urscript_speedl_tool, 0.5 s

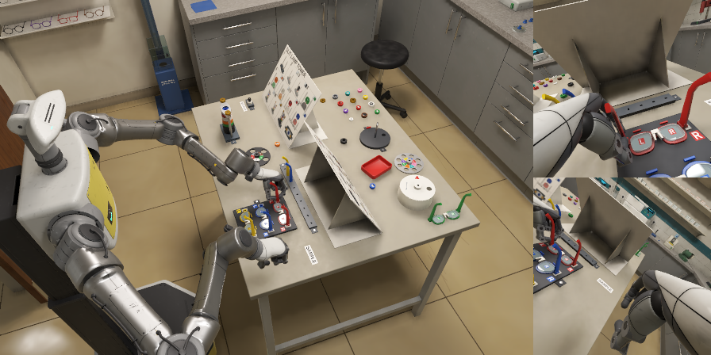R -54 1147 676, 0 100 0, 91 0 42, 12, tips 16 31 122, 18 71 123, 7 46 80, -11 43 71. L -40 1264 1030, 15 93 -34, -92 1 -39, 0, tips 18 -39 121, 20 -62 123, 7 -49 68, -11 -46 60. Base. Camera 1298, -5 74 67, 100 7 0

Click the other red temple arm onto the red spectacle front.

speedl(in_tool([0.000, 0.000, 0.000, 0.00, 0.00, 0.00]), a=5) # right
rq_move(226) # right
set_thumb([0.000, 0.000, 0.000]) # right
set_index([0.000, 0.000, 0.000]) # right
set_middle([0.000, 0.000, 0.000]) # right
set_ring([0.000, 0.000, 0.000]) # right
speedl(in_tool([-0.009, 0.001, 0.018, -0.01, 0.01, 0.00]), a=5) # left
rq_move(255) # left
set_thumb([0.000, 0.000, 0.000]) # left
set_index([0.000, 0.000, 0.000]) # left
set_middle([0.000, 0.000, 0.000]) # left
set_ring([0.000, 0.000, 0.000]) # left
set_base([0.000, 0.000, 0.000])
